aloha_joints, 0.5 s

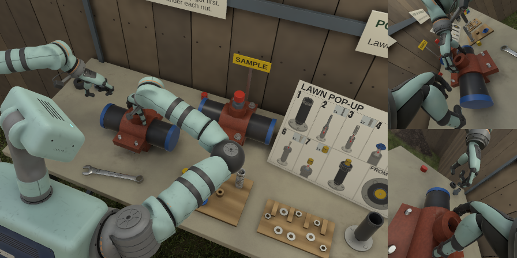R joints 95 50 -59 107 102 -78 44, 519 1 128, 1 0 -100, 53 85 0, 73, tips 13 -3 105, 20 82 105, 6 83 105. L joints 103 78 -72 111 125 -65 13, 522 142 157, 0 0 -100, -49 87 0, 22, tips 13 -15 90, 14 -63 91, 5 -36 62. Torso joints 146. Base. Camera -134 -490 1018, 58 25 -77, 39 -92 -1
[1.798, 1.355, -1.257, 1.935, 2.185, -1.129, 0.227, 0.27, 0.013, -0.015, 0.090, 0.014, -0.063, 0.091, 0.005, -0.036, 0.062, 1.657, 0.864, -1.025, 1.871, 1.781, -1.365, 0.762, 0.91, 0.013, -0.003, 0.105, 0.020, 0.082, 0.105, 0.006, 0.083, 0.105, 0.146, 0.000, 0.000, 0.000]

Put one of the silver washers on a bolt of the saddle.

[1.852, 1.378, -1.251, 2.018, 2.174, -1.145, 0.334, 0.28, 0.013, -0.015, 0.090, 0.014, -0.064, 0.091, 0.005, -0.036, 0.062, 1.688, 0.871, -1.017, 1.863, 1.821, -1.385, 0.766, 0.90, 0.013, -0.003, 0.105, 0.020, 0.081, 0.105, 0.006, 0.081, 0.105, 0.146, 0.000, 0.000, 0.000]
